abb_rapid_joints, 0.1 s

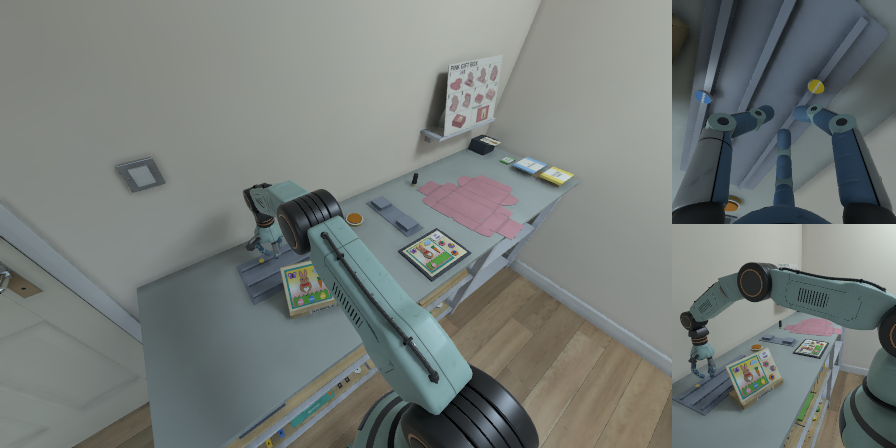R joints -1 65 50 0 61 2, 670 15 59, -1 0 -100, 100 -1 -1, 27, tips 0 -22 147, 18 11 147, -18 11 147. Torso joints 312. Base. Camera 38 164 769, 60 -41 -68, -56 -83 0
MoveAbsJ [-1.3,65.3,49.5,-0.4,60.7,2.0], vmax, fine, tool0;
g_MoveTo 26.7;
Set_thumb [0.0,-21.6,146.6];
Set_index [18.1,11.1,146.7];
Set_middle [-18.3,10.7,147.0];
Set_torso [311.5];
Set_base [0.0,0.0,0.0];

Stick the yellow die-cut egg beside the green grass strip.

MoveAbsJ [-4.3,69.8,40.2,-0.3,65.4,4.9], vmax, fine, tool0;
Set_index [18.3,11.6,147.0];
Set_middle [-18.3,10.6,147.0];
